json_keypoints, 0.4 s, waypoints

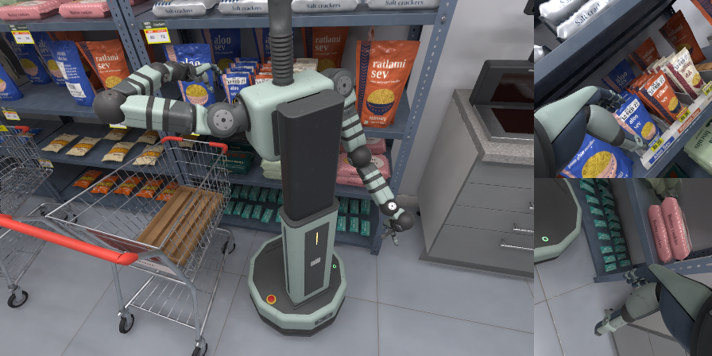R -214 -355 564, -19 -13 -97, 94 -30 -15, 81, tips 13 -10 103, 18 89 104, 3 90 105, -11 90 102. L 411 116 1163, 11 -51 -86, -55 69 -48, 70, tips 13 2 105, 18 -80 106, 3 -80 105, -11 -81 102. Base. Camera -704 392 1631, 69 -28 -67, -44 -89 -8
{"right": {"points": [-191.1, -339.2, 680.4, -261.4, -339.4, 570.9, -166.5, -369.6, 556.3], "thumb": [12.5, -10.4, 103.3], "index": [17.7, 89.0, 104.3], "middle": [3.3, 89.6, 105.3], "ring": [-10.5, 89.9, 102.2]}, "left": {"points": [398.4, 177.3, 1265.4, 386.8, 147.3, 1141.4, 435.9, 85.6, 1184.2], "thumb": [12.7, 2.2, 104.7], "index": [17.8, -80.2, 105.8], "middle": [2.8, -80.1, 105.3], "ring": [-10.9, -80.6, 101.8]}, "base": [0.0, 0.0, 0.000]}

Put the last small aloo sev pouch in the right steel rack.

{"done": true}
